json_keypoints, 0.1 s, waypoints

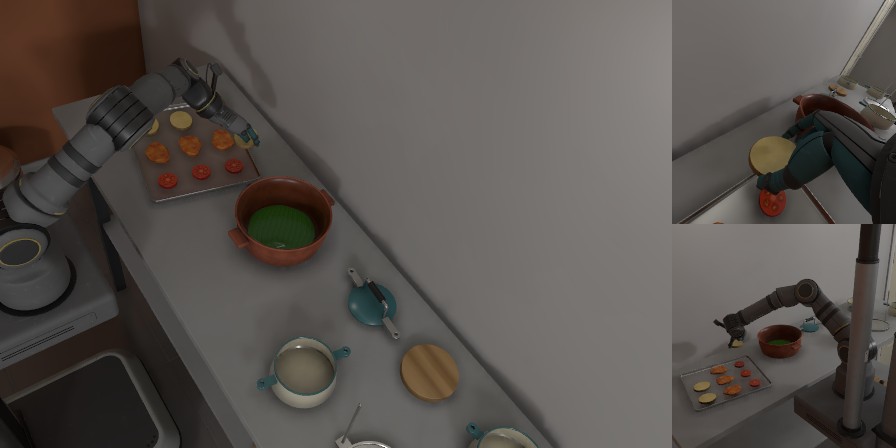R 602 149 107, 44 13 -89, 28 -96 0, 38, tips 13 4 105, 13 73 106, 5 37 53. Base. Camera 51 -738 1082, 46 44 -77, 80 -58 15
{"arm": {"points": [549.2, 133.2, 214.1, 593.5, 176.9, 107.4, 610.0, 121.0, 107.3], "thumb": [13.2, 4.0, 104.7], "index": [13.1, 72.8, 105.7], "middle": [5.4, 36.9, 53.3]}, "base": [0.0, 0.0, 0.000]}

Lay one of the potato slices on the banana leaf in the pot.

{"arm": {"points": [544.0, 75.4, 224.2, 595.9, 102.4, 117.2, 600.1, 58.0, 117.3], "thumb": [13.6, 14.7, 104.6], "index": [13.9, 62.8, 105.5], "middle": [5.3, 36.9, 53.8]}, "base": [0.1, 0.9, 0.000]}
